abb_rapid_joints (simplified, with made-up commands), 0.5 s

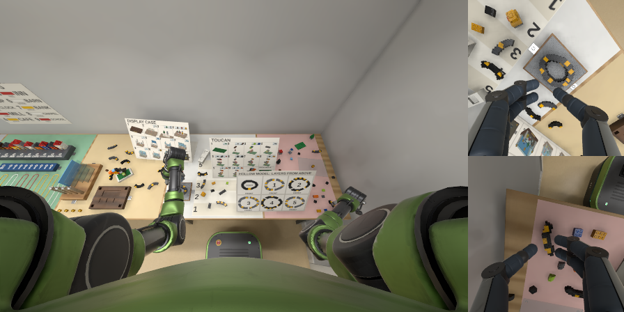R joints 56 8 68 -17 -40 -154, 334 -629 51, -1 2 -100, -29 96 2, 26, tips 0 -22 145, 12 21 147, -12 21 147. L joints 9 6 85 -37 -109 -68, 452 339 132, -1 0 -100, -61 79 1, 22, tips 0 20 146, 12 -19 147, -12 -19 147. Torso joints 816. Base. Head 0 59. Camera 101 -1 1006, 51 0 -86, 0 -100 0
T_ROB_R: MoveAbsJ [55.9,8.3,68.2,-16.6,-40.2,-153.8], v10, fine, tool0;
T_ROB_R: g_MoveTo 26.2;
T_ROB_R: Set_thumb [0.0,-22.2,145.3];
T_ROB_R: Set_index [11.5,21.3,146.8];
T_ROB_R: Set_middle [-11.5,21.0,147.0];
T_ROB_L: MoveAbsJ [8.5,5.9,84.8,-36.6,-108.9,-67.6], v10, fine, tool0;
T_ROB_L: g_MoveTo 21.7;
T_ROB_L: Set_thumb [0.0,19.8,145.5];
T_ROB_L: Set_index [11.5,-19.1,146.8];
T_ROB_L: Set_middle [-11.5,-19.0,146.7];
Set_torso [816.3];
Set_base [0.0,0.0,0.0];
Set_head [0.0,59.0];

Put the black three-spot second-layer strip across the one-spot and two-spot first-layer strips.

T_ROB_R: MoveAbsJ [55.8,9.6,61.4,-18.0,-34.5,-151.8], v60, fine, tool0;
T_ROB_R: g_MoveTo 25.7;
T_ROB_R: Set_thumb [0.0,-22.1,145.4];
T_ROB_R: Set_index [11.5,21.0,146.7];
T_ROB_R: Set_middle [-11.5,21.1,146.9];
T_ROB_L: Set_thumb [0.0,20.2,145.5];
T_ROB_L: Set_index [11.5,-19.2,146.9];
T_ROB_L: Set_middle [-11.5,-19.5,147.0];
Set_base [-0.1,0.1,0.0];
